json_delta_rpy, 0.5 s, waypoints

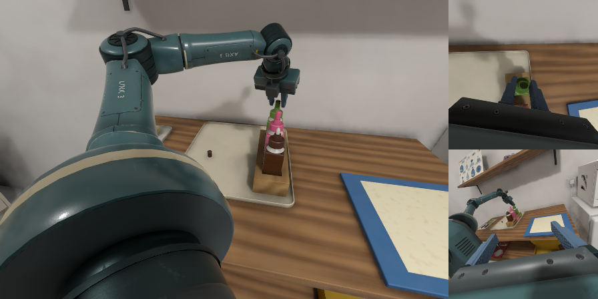R 337 -280 266, 36 93 -7, 93 -37 -8, 110. L 504 524 181, 47 30 -83, 55 -84 1, 26. Base. Head 61 34. Camera 72 78 403, 40 73 -56, 88 -48 0

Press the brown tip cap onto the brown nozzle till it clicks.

{"right": {"position": {"x": 0.0, "y": 0.0, "z": 0.3}}, "left": {"position": {"x": -58.0, "y": 11.9, "z": 51.9}, "rotation": {"roll": -0.5, "pitch": 0.3, "yaw": 1.9}}, "base": {"forward": -0.1, "left": -0.2, "turn_left": 0.0}}
